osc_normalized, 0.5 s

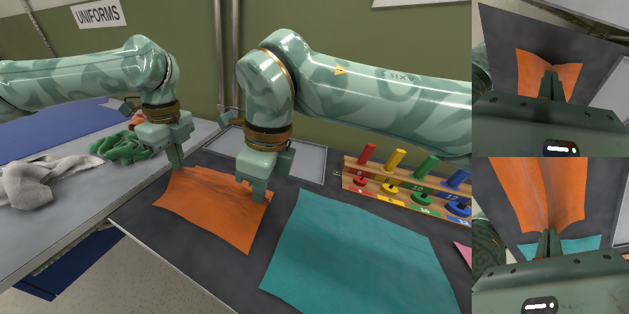R 498 59 75, 0 0 -100, 99 -14 0, 2. L 526 270 74, 1 -1 -100, 99 -13 1, 2. Base. Head 20 36. Camera 287 30 316, 76 28 -58, 34 -94 0

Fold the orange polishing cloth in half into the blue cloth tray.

[0.039, -0.009, 0.303, -0.021, -0.149, -0.009, 1.00, 0.038, -0.006, 0.308, -0.011, -0.134, 0.000, 1.00, 0.000, 0.000, 0.000, 0.000, 0.000]
